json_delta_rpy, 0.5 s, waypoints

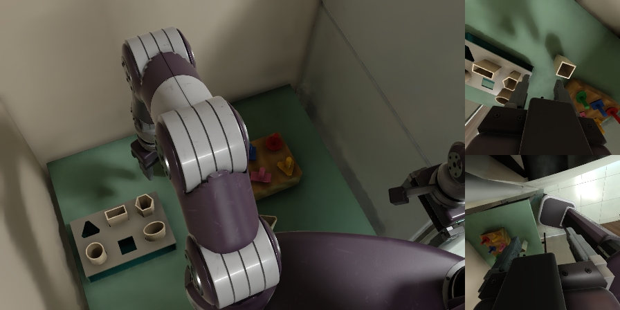R 229 -147 314, 0 0 -100, -91 -42 0, 94. L 382 358 126, 0 1 -100, 72 -69 -1, 52. Base. Camera -141 208 1175, 48 -1 -88, 7 -100 5

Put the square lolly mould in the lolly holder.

{"right": {"position": {"x": -0.2, "y": 0.0, "z": -0.1}}, "left": {"position": {"x": 52.9, "y": -16.7, "z": -10.2}, "rotation": {"roll": -0.6, "pitch": 0.1, "yaw": -8.0}}, "base": {"forward": 0.0, "left": -0.1, "turn_left": 0.0}}
